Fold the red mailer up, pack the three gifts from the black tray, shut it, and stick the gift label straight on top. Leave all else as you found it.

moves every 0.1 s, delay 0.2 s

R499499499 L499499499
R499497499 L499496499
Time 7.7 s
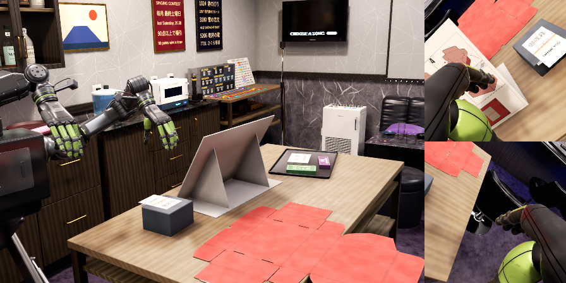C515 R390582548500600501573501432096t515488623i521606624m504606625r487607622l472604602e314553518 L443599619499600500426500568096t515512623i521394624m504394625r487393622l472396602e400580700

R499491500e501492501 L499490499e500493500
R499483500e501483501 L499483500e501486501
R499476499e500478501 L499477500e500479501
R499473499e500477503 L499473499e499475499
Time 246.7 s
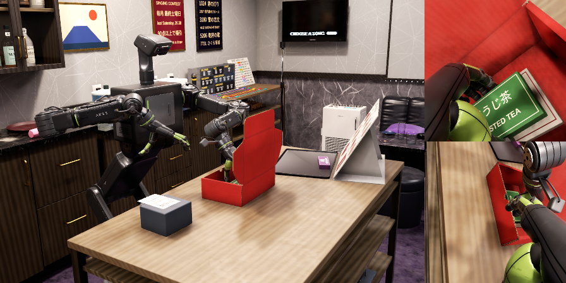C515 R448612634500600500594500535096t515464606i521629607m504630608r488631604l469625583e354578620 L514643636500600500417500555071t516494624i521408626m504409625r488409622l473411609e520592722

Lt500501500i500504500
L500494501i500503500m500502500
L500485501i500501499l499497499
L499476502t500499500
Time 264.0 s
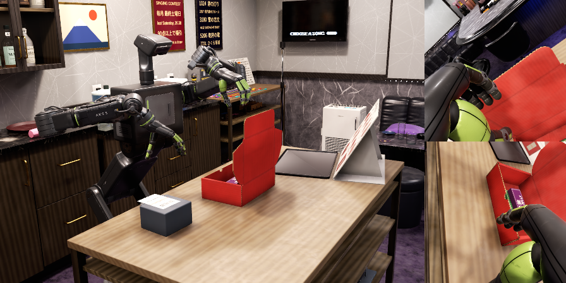C515 R448612634500600500594500535096t516487623i521608623m504610624r487612620l471609599e354578620 L514568640522597486420526554040t515481624i521426625m504426626r488425622l473422609e518552725

L508499496
Rl500499501 L517499490500502500500
L526499484500503500500
L532499480500503500500
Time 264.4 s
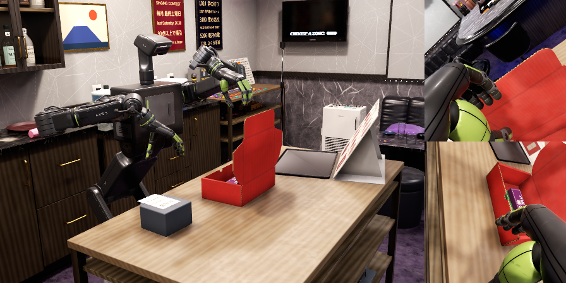C515 R448612634500600500594500535096t515488623i521604625m504606625r487607621l472605602e354578620 L517568638521597486420526554040t515481624i521426625m504426626r488425622l473422609e518552725

L533500479499503500500e493501491
L531501481499503499500
L522508487499502499500
L512517493
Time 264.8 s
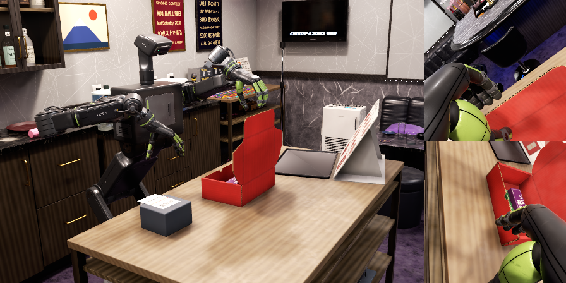C515 R448612634500600500594500535096t515488623i521604625m504606625r487607621l472604602e354578620 L530568629520597485422525558040t515481624i521426625m504426626r488425622l473422609e516554722

L505521497499501499500
L502520501
L500511502
hold
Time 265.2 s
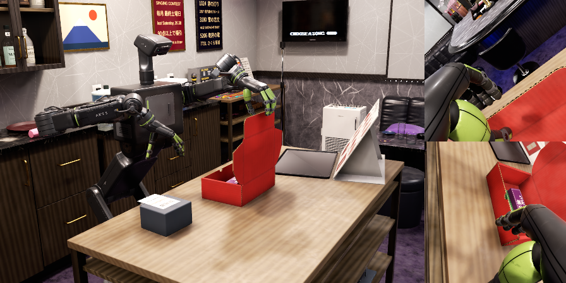C515 R448612634500600500594500535096t515488623i521604625m504606625r487607621l472604602e354578620 L535576625521596484424526559040t515481624i521426625m504426626r488425622l473422609e516558720

hold
Lt500495500i500505500m500506500r500505500l500505500
L500499502
Lt500495500i500505500m500506500r500505500l500505500
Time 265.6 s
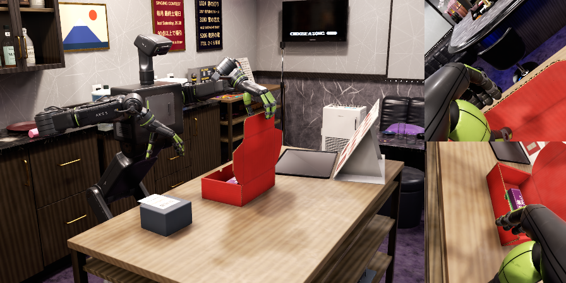C515 R448612634500600500594500535096t515488623i521604625m504606625r487607621l472604602e354578621 L535578625521596484424527559040t515481624i521426625m504426626r488425622l473423609e517560721

Lt500496500i500505500m500506500r500506500l500505500
Lt500496500i500505500m500506500r500505500l500505500
Lt500496500i500505500m500506500r500506500l500505500
Lt500495500i500505500m500506500r500506500l500505500
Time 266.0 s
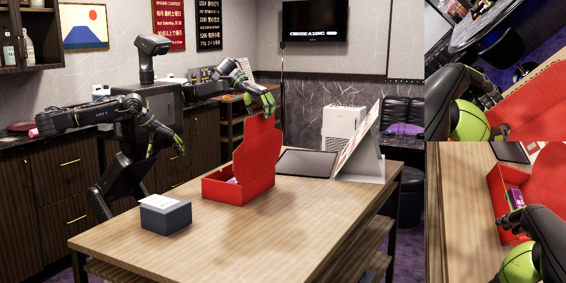C515 R448612634500600500594500535096t515488623i521604625m504606625r487607621l472604602e354578621 L535578625521596484424527559026t515475624i521432625m504434626r488433622l473429609e517560721

Lt500495500i500505500m500506500r500506500l500505500
Lt500495500i500505500m500506500r500506500l500505500
Lt500495500i500505500m500506500r500506500l500505500
Lt500495500i500505500m500506500r500506500l500505500
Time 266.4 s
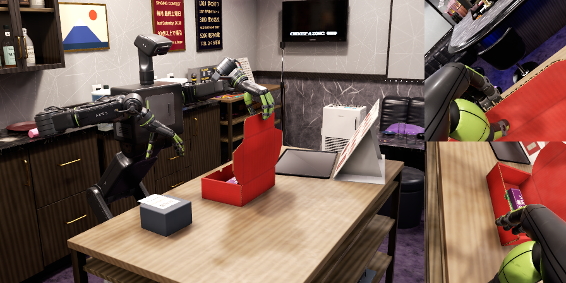C515 R448612634500600500594500535096t515488623i521604625m504606625r487607621l472604602e354578621 L535578625521596484424527559013t515468625i521439625m504442626r488441622l473436609e517560721

Lt500495500i500505500m500506500r500506500l500505500
Lt500495500i500505500m500504499r500505500l500505500
Lt500495500i500506500m500502499l500505500
Lt500493497i499503498m500503498r500505499l500508500
